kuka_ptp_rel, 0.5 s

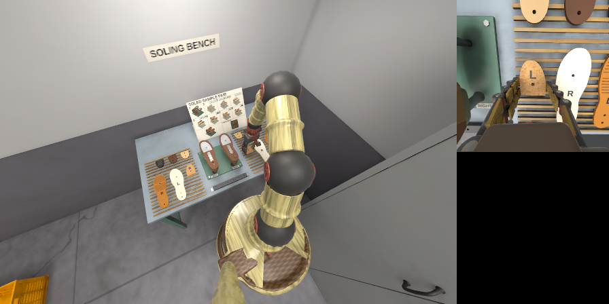R joints 24 25 37 92 0 25 -28, 519 -219 44, 0 0 -100, 5 -100 0, 58. Torso joints 287. Base. Camera 43 159 957, 48 -22 -85, -41 -91 0

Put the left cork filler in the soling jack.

PTP_REL {A1 -4.48, A2 -9.11, A3 -3.72, A4 4.29, A5 -0.12, A6 8.59, A7 4.59}
GRIP(52.3)
